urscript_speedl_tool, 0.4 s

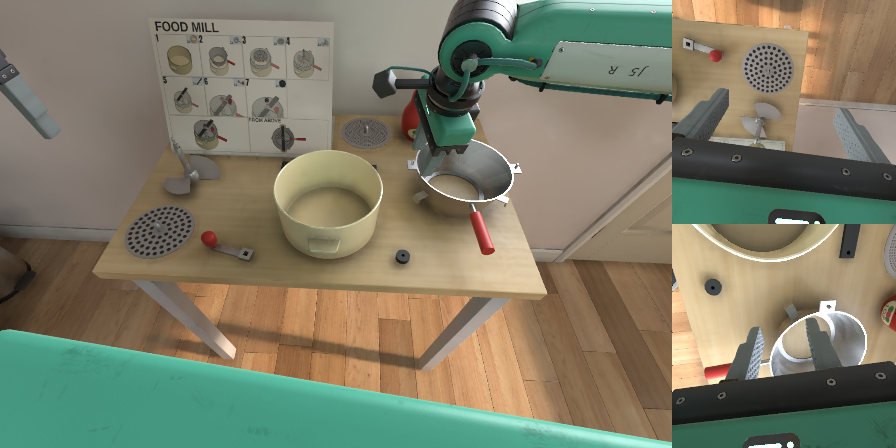R 149 346 406, -2 98 21, -13 -21 97, 45. L -420 231 336, 0 100 0, -99 0 15, 110. Base. Camera 1335, 0 80 60, 100 0 0

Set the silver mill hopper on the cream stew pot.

speedl(in_tool([-0.130, -0.033, 0.090, -0.20, -0.36, 1.33]), a=5) # right
rq_move(152) # right
speedl(in_tool([0.000, 0.000, 0.000, 0.00, 0.00, 0.00]), a=5) # left
rq_move(0) # left
set_base([0.000, 0.000, 0.000])
